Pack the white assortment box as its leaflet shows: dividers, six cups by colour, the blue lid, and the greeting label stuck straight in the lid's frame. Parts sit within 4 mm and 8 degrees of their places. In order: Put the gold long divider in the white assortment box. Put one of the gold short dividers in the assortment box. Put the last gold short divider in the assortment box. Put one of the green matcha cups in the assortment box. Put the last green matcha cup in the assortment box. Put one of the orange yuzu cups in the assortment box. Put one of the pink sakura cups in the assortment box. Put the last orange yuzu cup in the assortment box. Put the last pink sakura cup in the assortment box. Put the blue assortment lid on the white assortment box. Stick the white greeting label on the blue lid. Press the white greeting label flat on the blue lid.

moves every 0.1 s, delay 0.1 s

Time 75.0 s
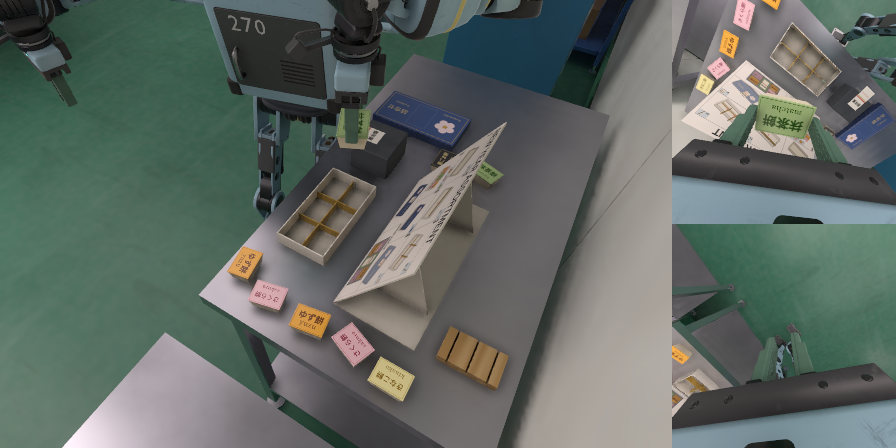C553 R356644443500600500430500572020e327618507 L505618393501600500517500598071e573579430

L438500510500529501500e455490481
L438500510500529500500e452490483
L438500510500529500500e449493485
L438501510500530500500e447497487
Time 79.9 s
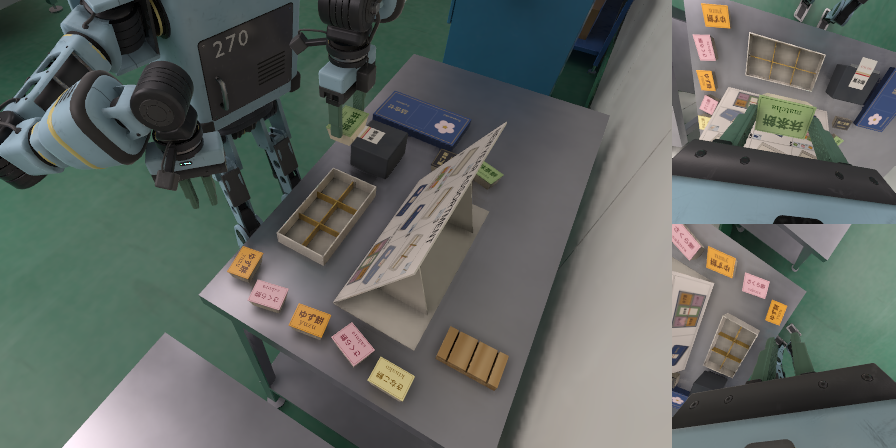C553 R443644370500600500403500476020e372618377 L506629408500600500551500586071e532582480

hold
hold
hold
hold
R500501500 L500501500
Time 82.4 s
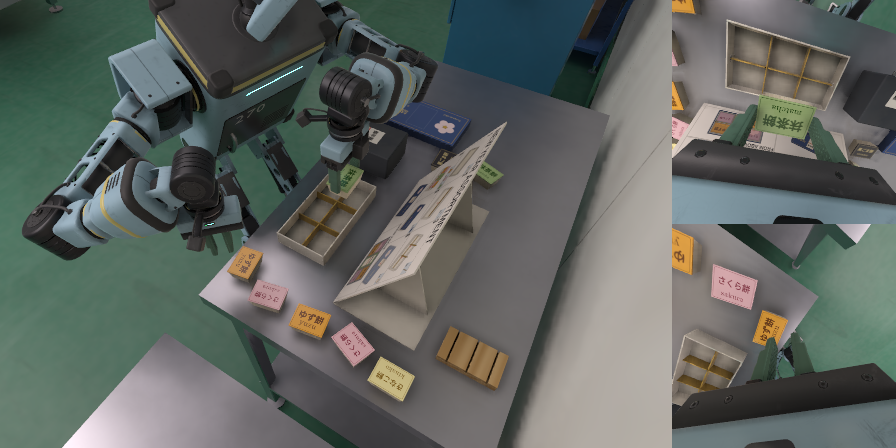C553 R443681370499600500403500476020e374659369 L506667408500600501550500586071e545644466

hold
hold
L500502500
hold
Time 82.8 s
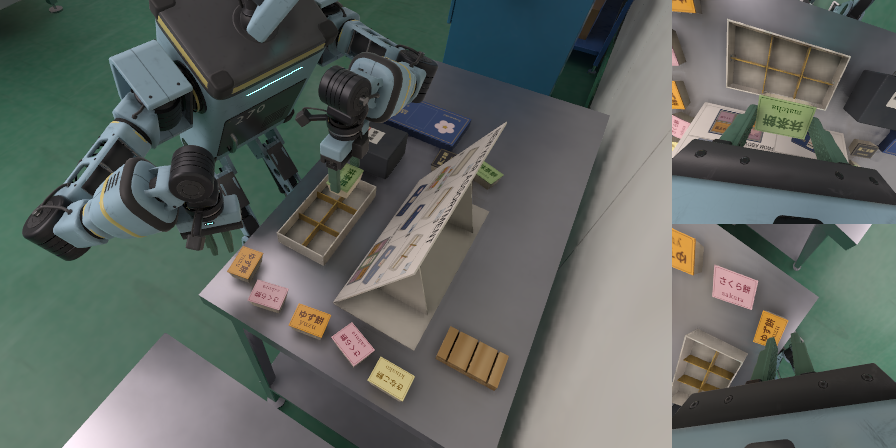C553 R443681370500600499403500476020e373660369 L506667408500600500550500586071e545644466

L499504500
L499509500e502499501
L498519499500501500500e506499505
L497529498e507499506
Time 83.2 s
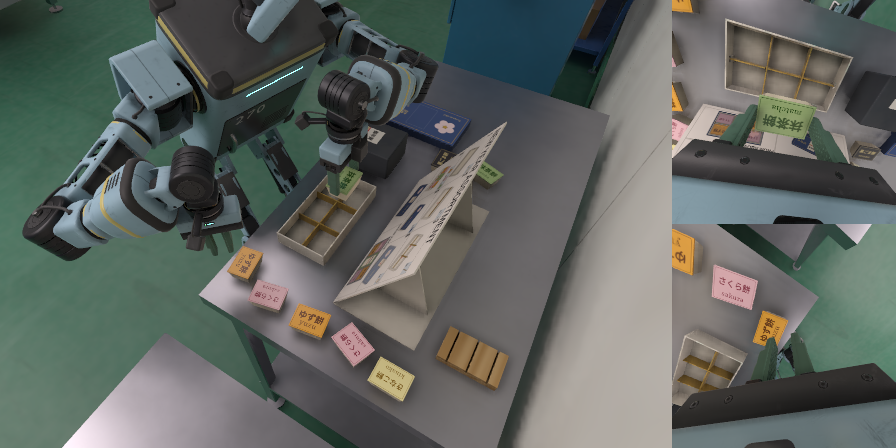C553 R443682370500600500403500476020e373660369 L505670408500600500550500586071e545645466

L496536497500502501500e506500505
L495537497e504502503
L496531498500501500500e501506500
L497521499e500508500
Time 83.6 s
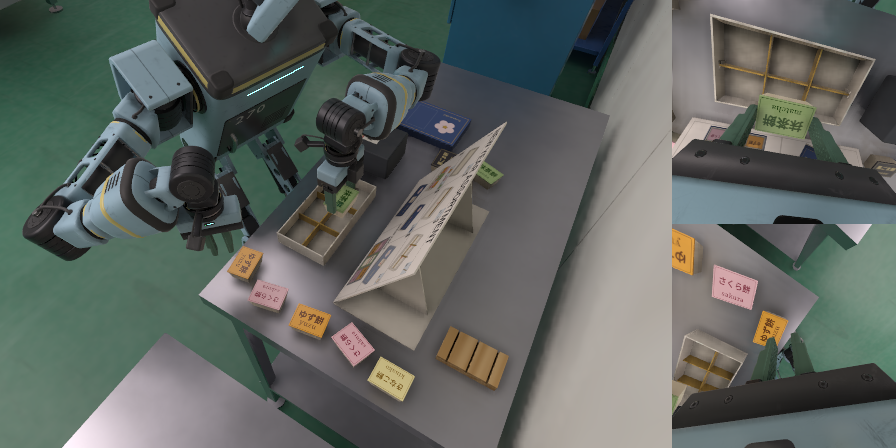C553 R443682370500600500403500476020e373660369 L503685407500600500552500585071e547644468

L498511499500501500500
hold
hold
hold
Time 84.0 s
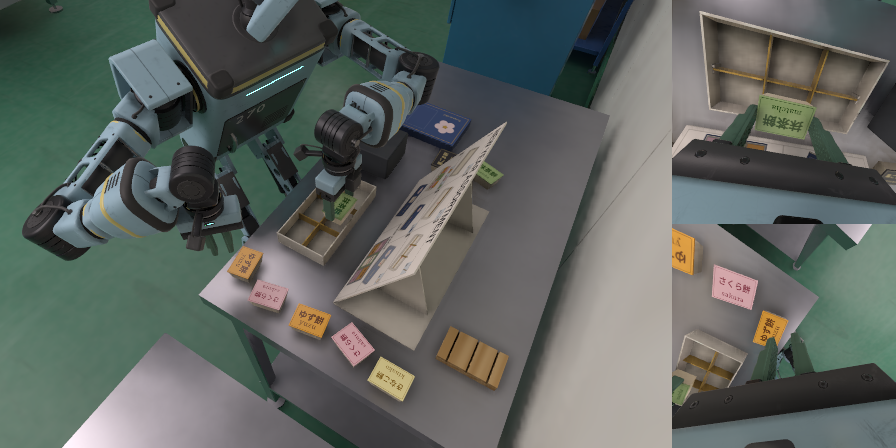C553 R443682370500600500403500476020e373659369 L503689407500600500553500585071e547647468

hold
L500504502
L500509503500499501500
L500515502
L500517501
L499516501
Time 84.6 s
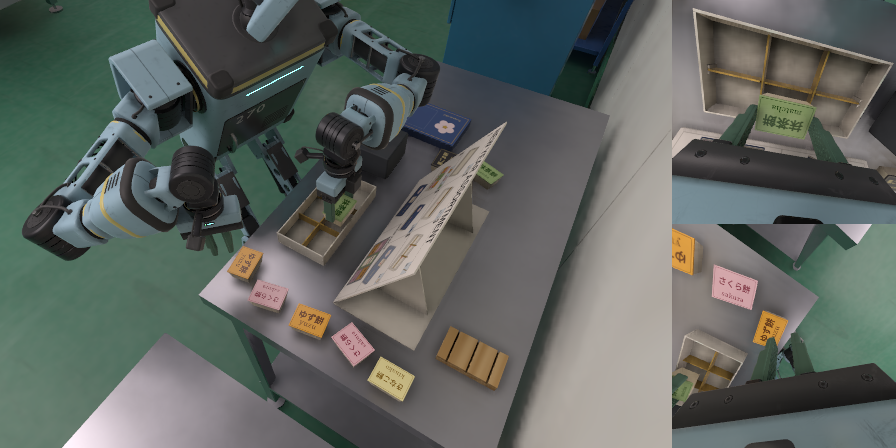C553 R443681370500600500403500476020e373659369 L503692407499600500552500585071e548649469

L499515501
L500511500
L501507500500500500510
L500503500500500500509
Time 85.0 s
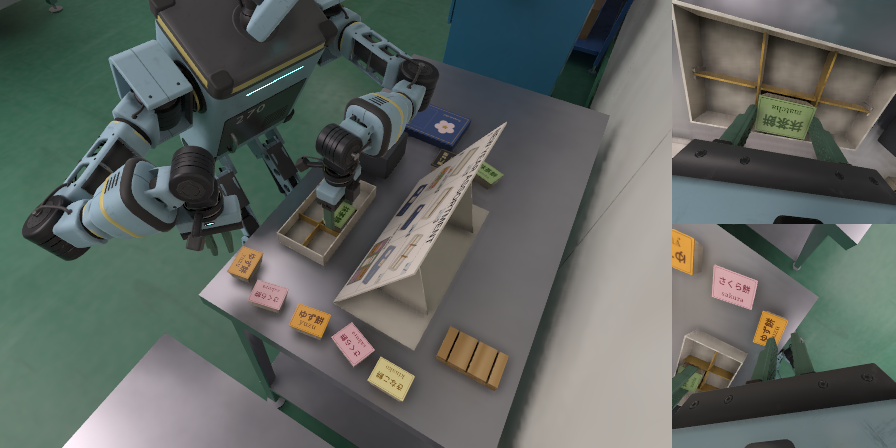C553 R443682370500600500403500476020e373659369 L502698408499600500552500585071e548653469

hold
hold
hold
hold
L500488500
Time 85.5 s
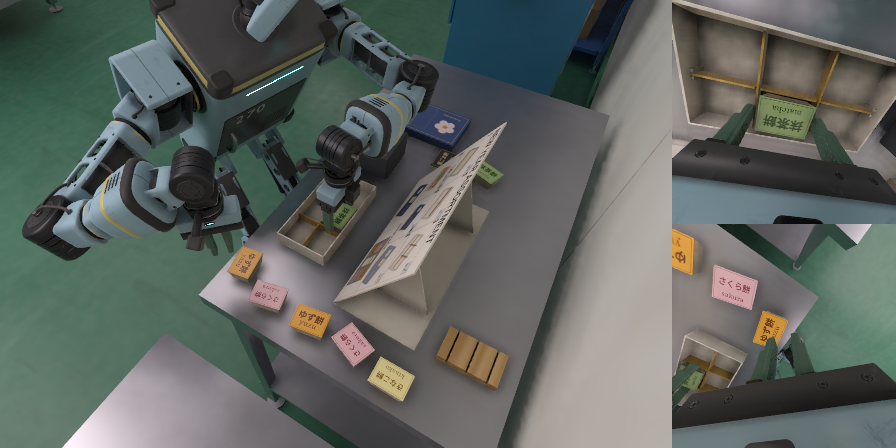C553 R443682370500600500403500476020e373659369 L502699408499600500552500585080e548653469

L503476502501500500520
L517471511500499500500
L533474522500497500500e526483524
L544477529500497500500e534476536
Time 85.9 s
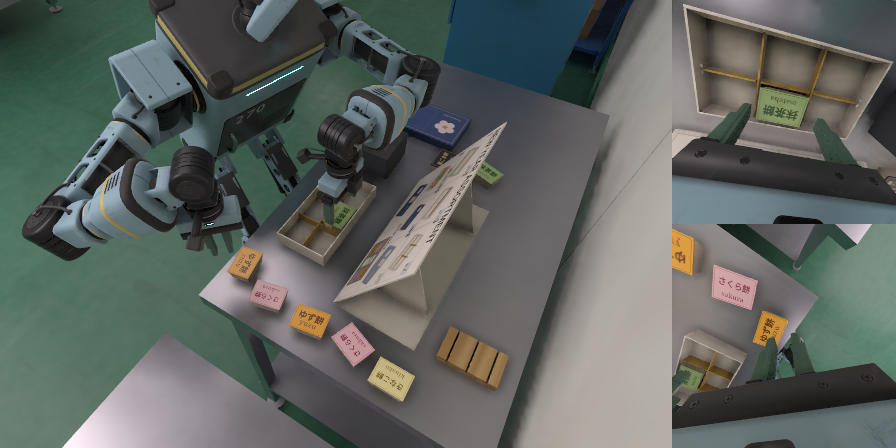C553 R443682370500600500403500476020e373659369 L505691409499600500552500585095e550649471

L547479532501497500500e532478539
R500500500 L547480533501497500500e530488542
L547481533501496500500e527490544
L548481533500496500500e523483545
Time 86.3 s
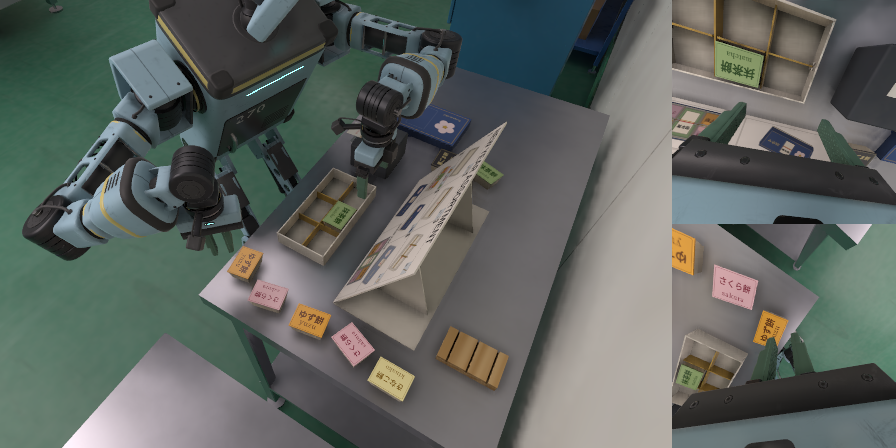C553 R443681370500600500403500476020e373660369 L525682423499600500548500588100e564641487

L549479532500497500500e519482545
L548480532501497500500e516490543
L548480532501496500500e512491542
L548483533501494500500e509486544
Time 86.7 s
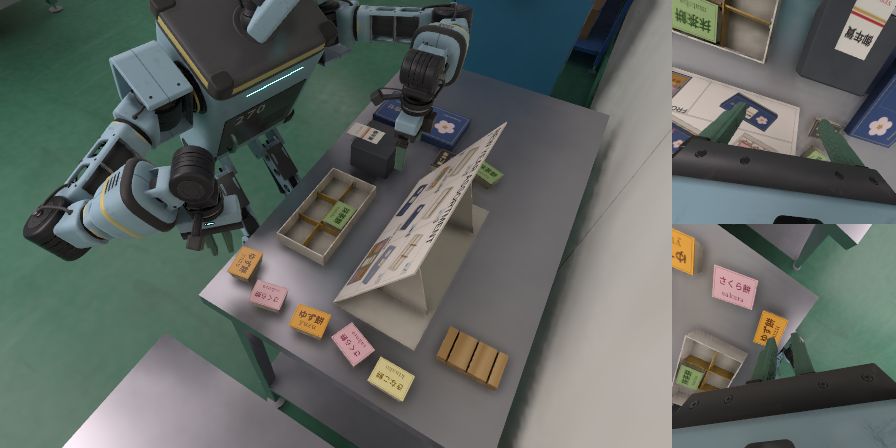C553 R443681370500600500403500476020e373660369 L545673437499600500543500590100e572636506

L549486532500491500500e506487540
L549494530500483500500
L550504528500474500500
L549515522500467499500
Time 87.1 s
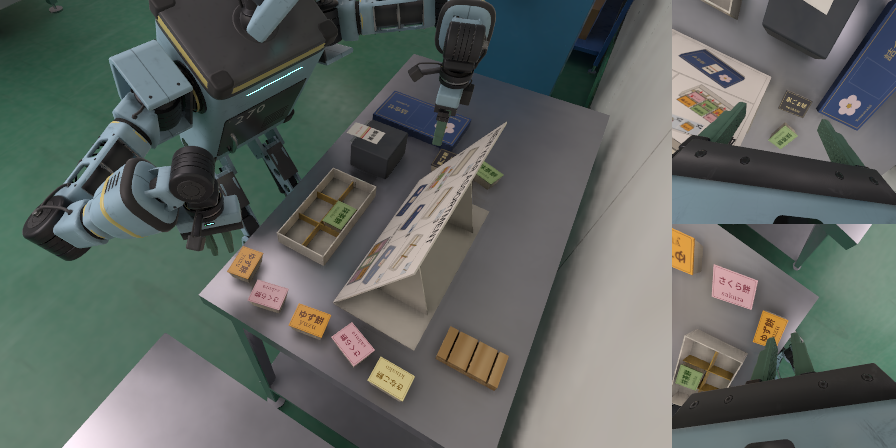C553 R443682370500600500403500476020e373660369 L566668450499600500529500596100e576632524

L546523514501462499500
L540531498501460499500e501510499
L535538483500461499500e500510486
L529539475500466498500
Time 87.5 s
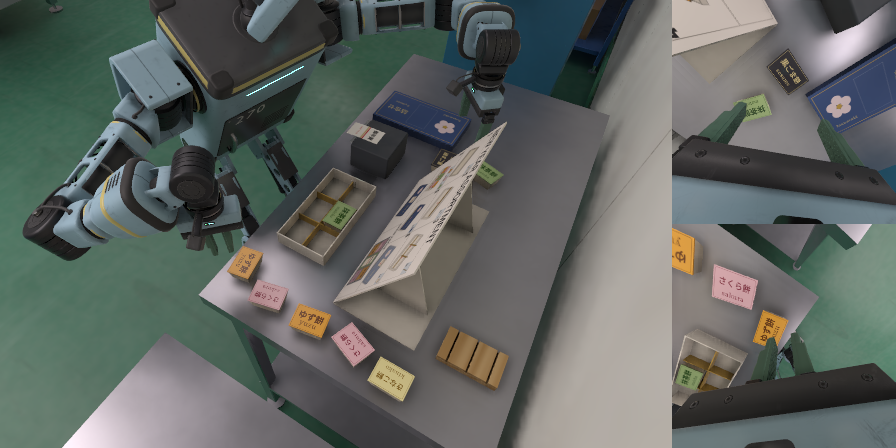C553 R443682370500600499403500476020e373660369 L586677456499600500476499597100e577637530

L525536475500472499500
L518526479500482499500
L512516485499491499500
L505507492499497499500
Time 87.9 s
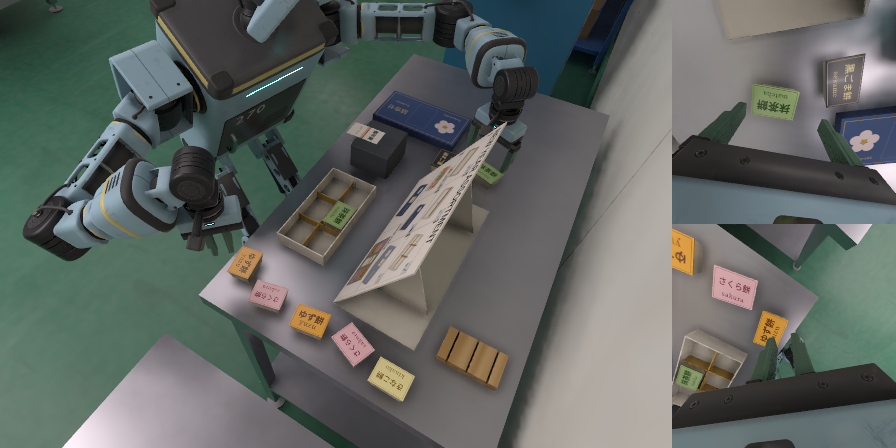C553 R443682370500600500403500476020e373660369 L597692446499600501438499579100e576642520

L501502497
hold
hold
hold
hold
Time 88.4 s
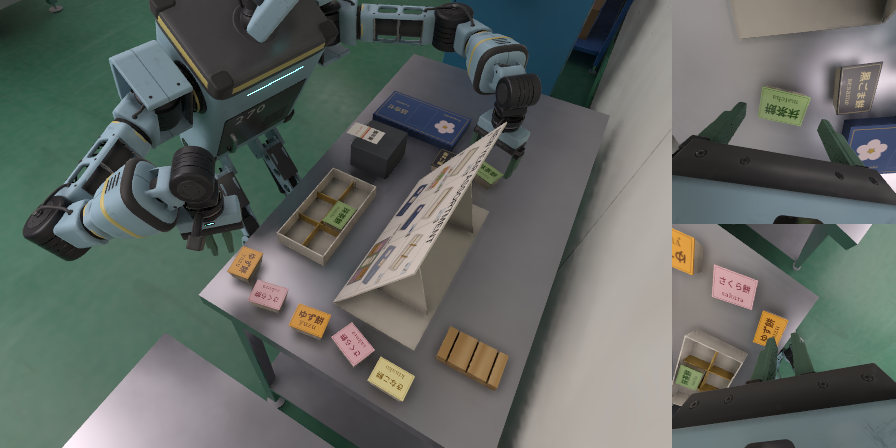C553 R443682370500600500403500476020e373660369 L598693444500600500436500577100e576643518

L500505498
L499509497500501500500
L499513498
L500513499
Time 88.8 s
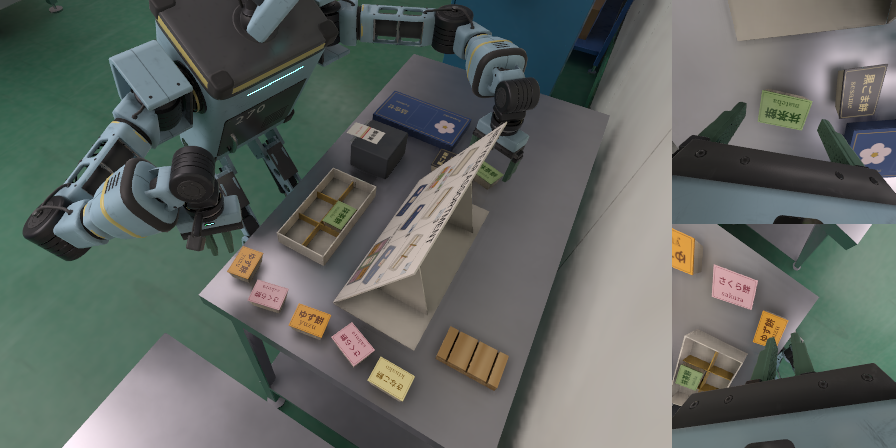C553 R443682370500600500403500476020e373660369 L598696443500600500437500577100e576644517

L500511499
L500507500
L500503500
hold
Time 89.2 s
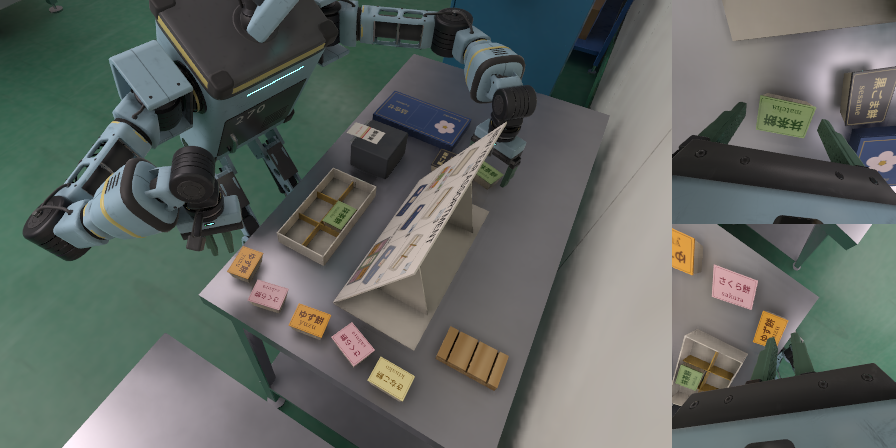C553 R443682370500600500403500476020e373660369 L598700443500600500437500577100e576646517

L500500500500500500466
hold
hold
hold
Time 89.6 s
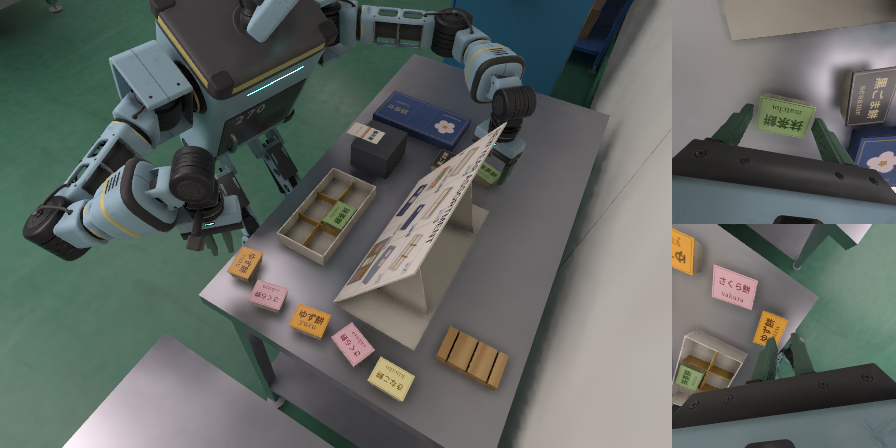C553 R443682370500600500403500476020e373660369 L598700443500600500437500577075e576646517

hold
hold
L500500500500500500494
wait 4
L500492500
L500481500e500489499
L497468503500503500500e500484503
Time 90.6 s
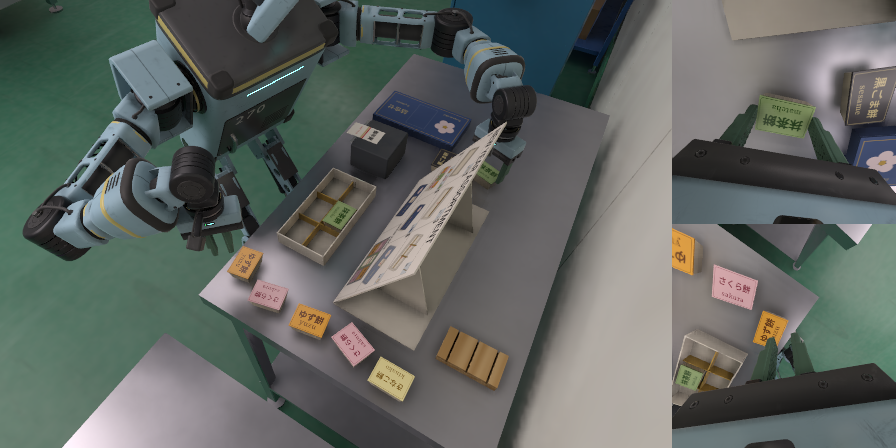C553 R443682370500600500403500476020e373660369 L598699443500600500437500577071e576646517

L492462509500506500500e500481511
L482466522500514500500
L470476532500522500500
L460482527501527501500
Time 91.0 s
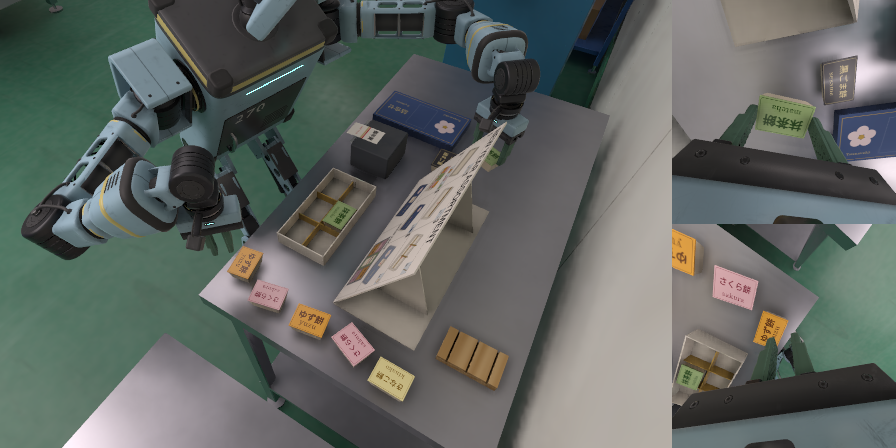C553 R443681370500600500403500476020e373659369 L594684448500600500446501584071e576638522

L453480513501529501500
L448481499501526501500
Re500500499 L445483490500521501500e498489488
L445485485500514501500e497488479
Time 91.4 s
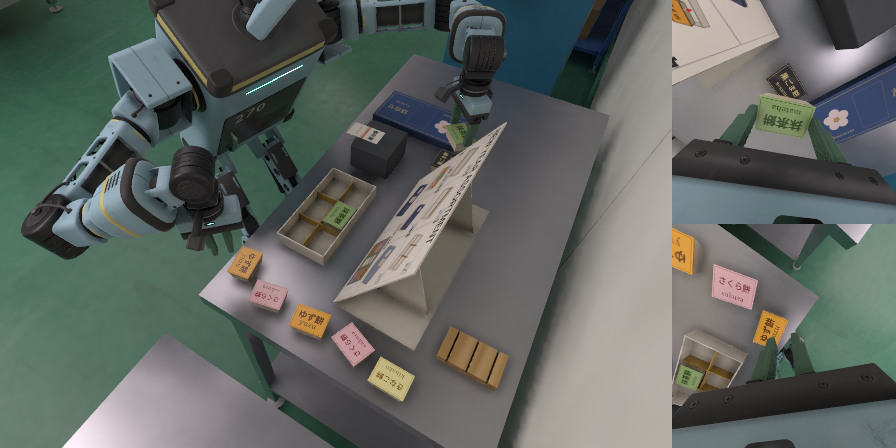C553 R443682370500600500403500476020e373659369 L575676455501600500482500598071e577636530

Re502503499 L445487482501509500500e496487471
L446489479500507500500
L446493478500506501500
L447496477500507501500
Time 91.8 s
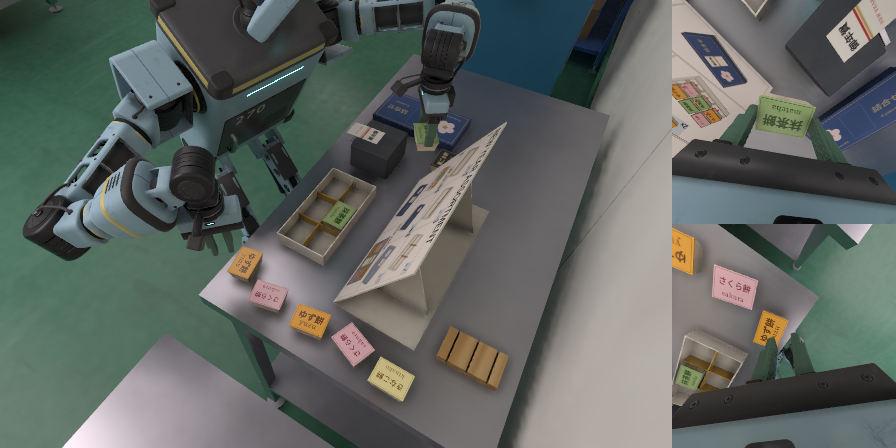C553 R443682370500600500403500476020e373660369 L552671447501600500499500600071e575631519

L448502477500509500500e487493460
L449508475500511500500e485495460
L450512474500512501500e482499458
L452517474500514501500
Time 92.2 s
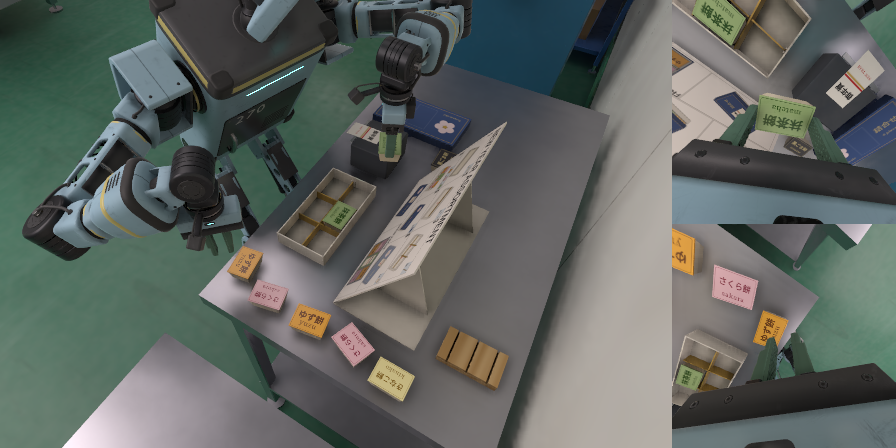C553 R443681370500600499403500476020e373659369 L529671437501600500512500599071e569628501

L452520474499515500500
L452521473499515500500
L452521473500515500500e472508461
L455520475500515500500e469506463
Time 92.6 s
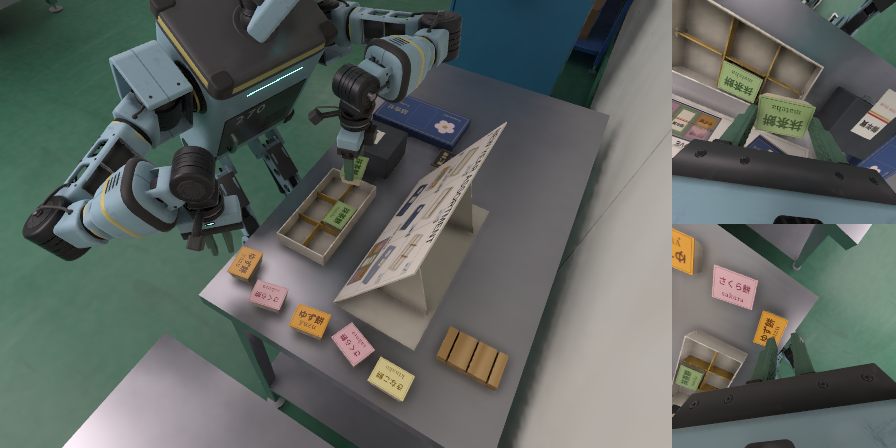C553 R443682370500600499403500476020e373660369 L509679426500600500532500595071e559632483

L459518477499514500500
L469513482499510500500
L481508489500506500500
L492503495
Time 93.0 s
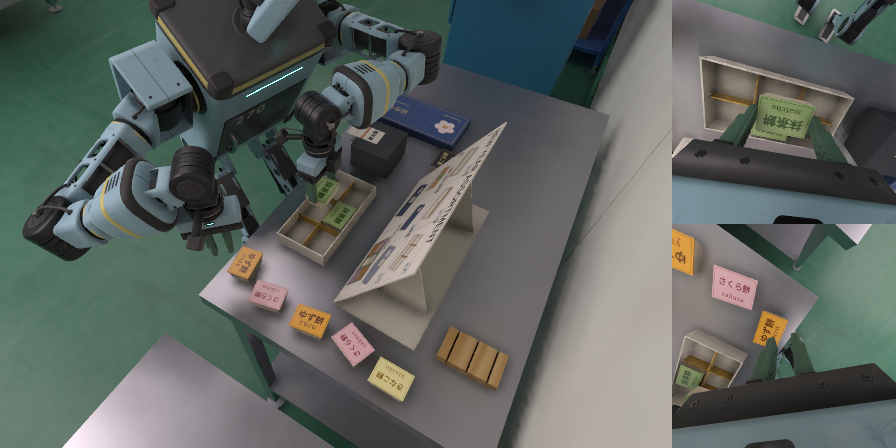C553 R443682370500600500403500476020e373660369 L491687417500600500550499587071e547635469

L498501499
hold
hold
L500500500500501500500
hold
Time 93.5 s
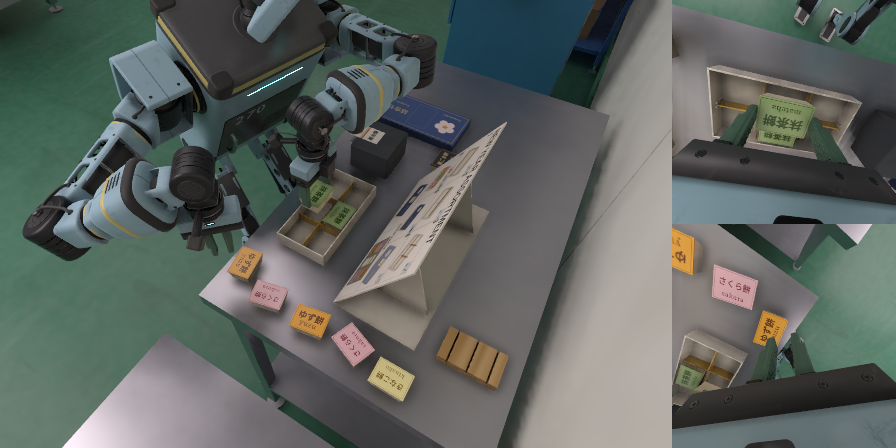C553 R443682370500600500403500476020e373660369 L489688415500600500552500585071e545636467

hold
L500504501
L500509502500500501500
L500515502
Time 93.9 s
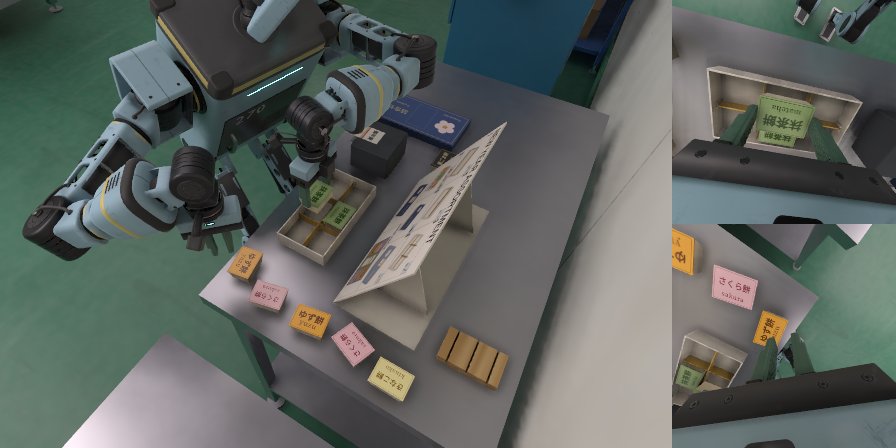C553 R443682370500600500403500476020e373660369 L489688415500600500553500585071e545636467

L500518502
L500518501499500500500
L500516501
L500512500
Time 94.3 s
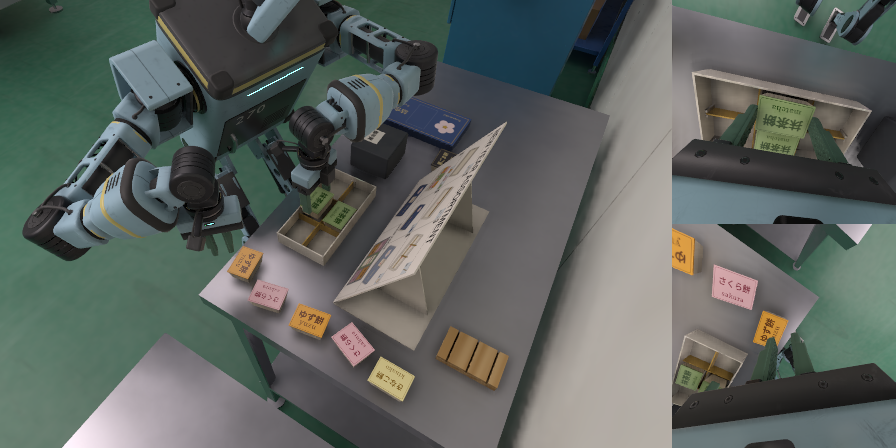C553 R443682370500600500403500476020e373660369 L489695416499600500553500585071e546640468

L500507500500500500510
L500503500500500500509
L500501500
hold
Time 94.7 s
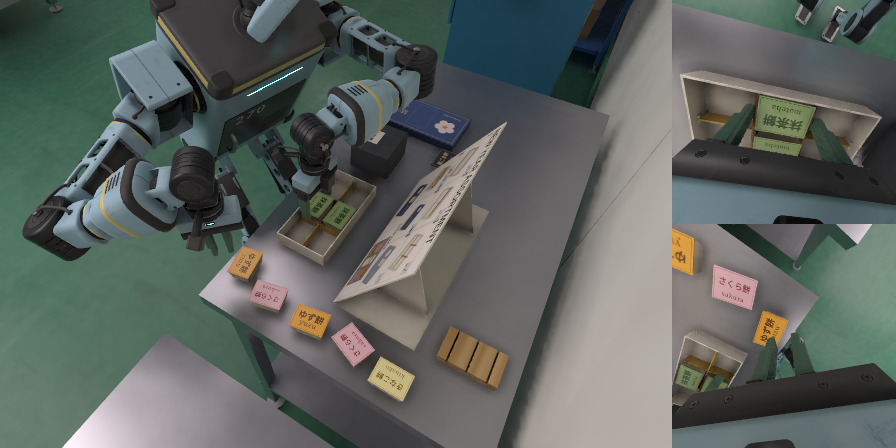C553 R443682370500600500403500476020e373660369 L489699416499600500553501585080e546642468

hold
hold
R502503501500504500540e500497500 L500492500e499492500
R504507503500510500540e500493499 L501482500e499487502
R508513505501519500540e499490499 L505472501e503483504
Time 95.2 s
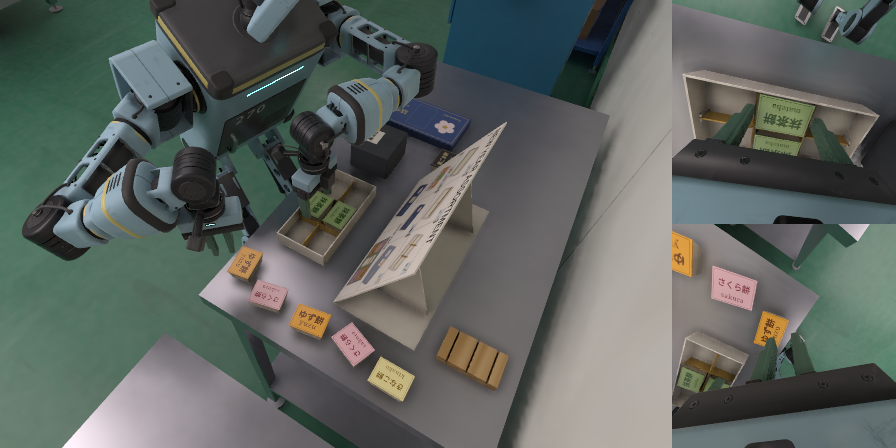C553 R443683371500600500402500480028e373659369 L489697416499600499553501585080e546641468

R511518507501527500540e502491498 L513467504
R513520508501530499530e504497498 L529474508
R512520508501529499500e506504499 L543487513
R509515506500523500500 L552495515
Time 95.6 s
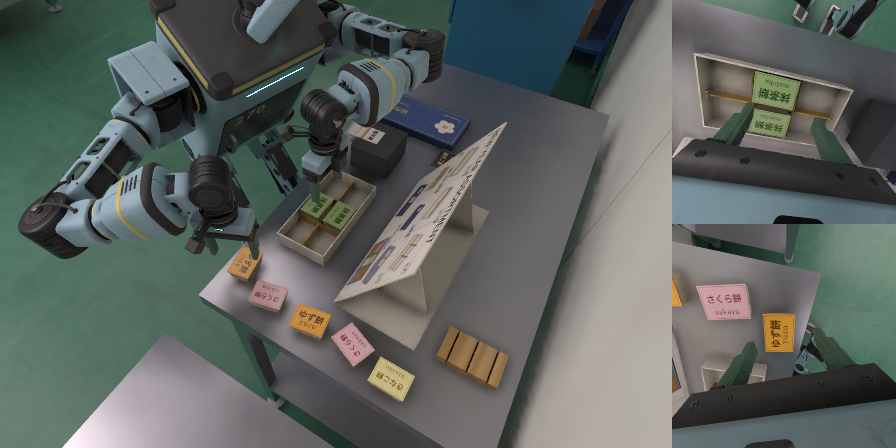C553 R448690373500600500402500519080e374656368 L498686419499600499553501585080e550635472

R506509504500514500500 L554497516
R503505502500506500500 L554498518501500500500
R501501500500502499500 L553496520
L551497523
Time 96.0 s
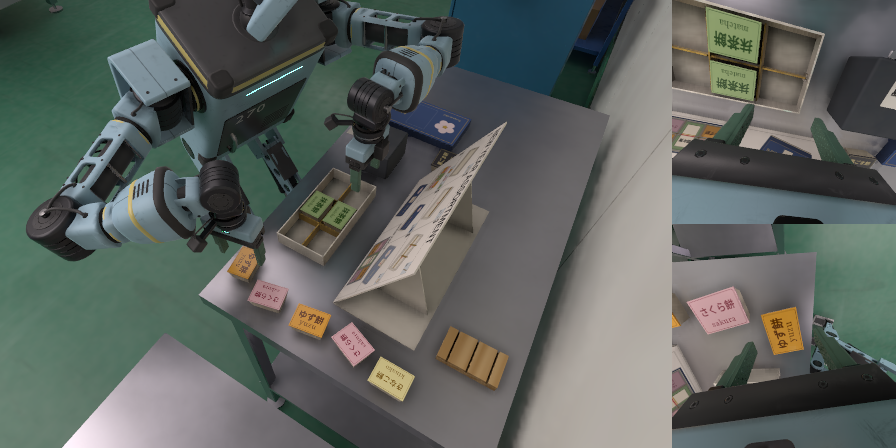C553 R450694375499600500407499536080e376658368 L521684426499600499553501585080e563636487

R500500500500500500500 L549497526e520500541
L548497529e518498544
L546497532
L544497536501500500500
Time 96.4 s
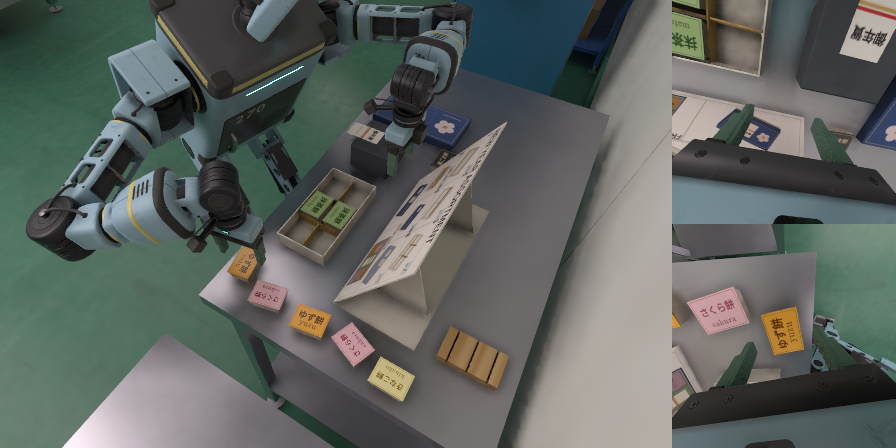C553 R450694375500600500407500537080e376658368 L542683437499600499553501585080e572636505

L542497537
L540498536
L537497532
L527498524e502499530
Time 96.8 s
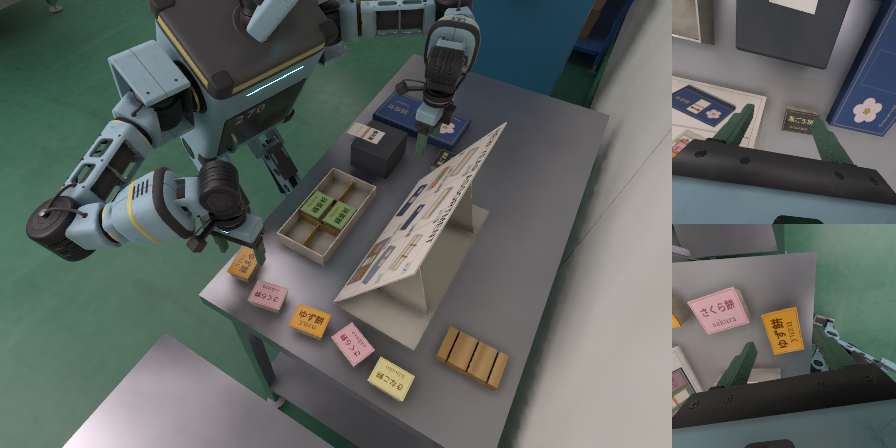C553 R450694375500600500407500537080e376659368 L560682453499600500553501585080e577639525

L517499515
L508499507
hold
hold
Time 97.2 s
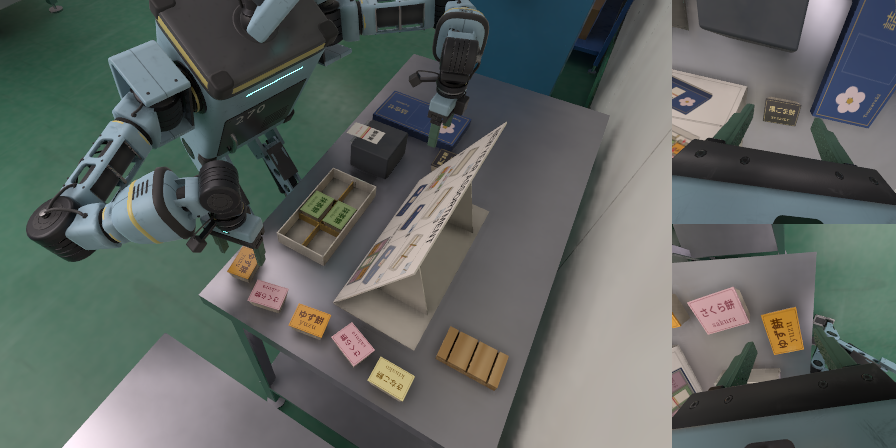C553 R450694375500600500407500537080e376659368 L566681458500600500553501585080e577639534

hold
hold
R500505500
R500511500
R499515500
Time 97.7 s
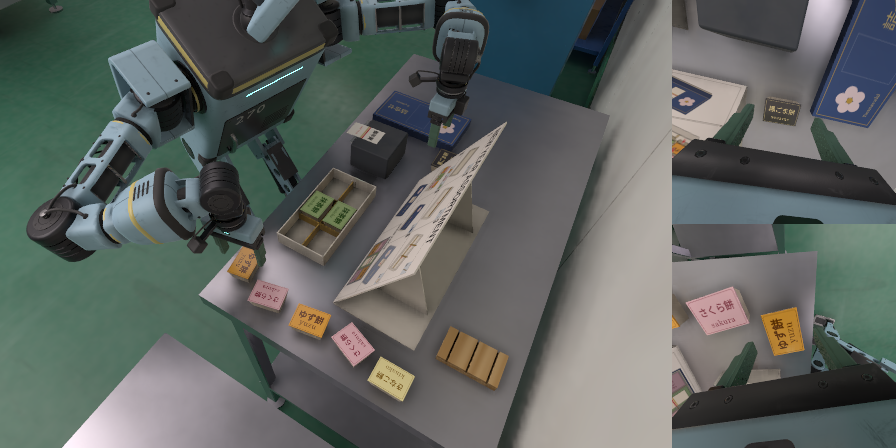C553 R450695375500600500407500537080e376659368 L566681458500600500553500585080e577638533

R500514500
R500511500
R500507500
hold
